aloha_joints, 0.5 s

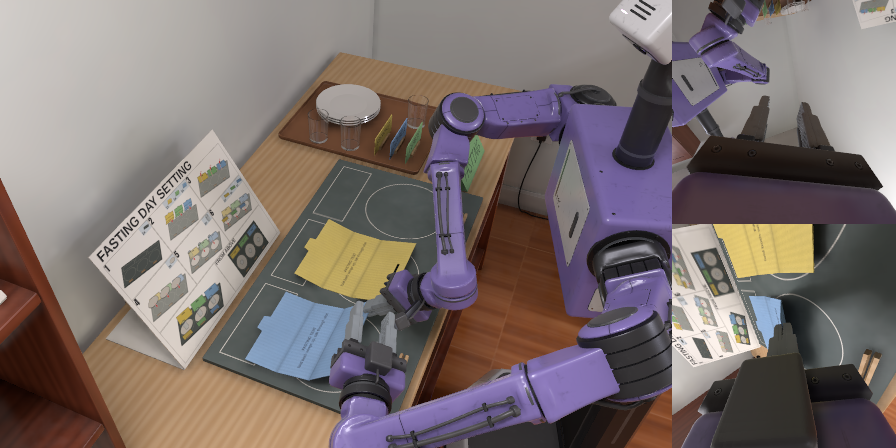R joints 98 -14 67 86 24 108 -2, 481 116 86, 69 -22 -69, -66 20 -72, 0. L joints 153 50 -7 86 79 -120 -102, 475 332 329, 1 -100 -3, 92 -1 38, 40. Torso joints 718. Base. Camera 464 930 1094, 8 -72 -69, -99 -11 0
[2.671, 0.871, -0.130, 1.495, 1.386, -2.088, -1.776, 0.43, 1.716, -0.252, 1.170, 1.501, 0.426, 1.893, -0.029, 0.00, 0.718, 0.000, 0.000, 0.000]

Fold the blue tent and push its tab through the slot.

[2.444, 0.769, -0.081, 1.546, 1.451, -2.002, -1.234, 0.43, 1.884, -0.006, 1.421, 1.670, 0.694, 1.941, -0.325, 0.00, 0.716, 0.000, 0.000, 0.000]
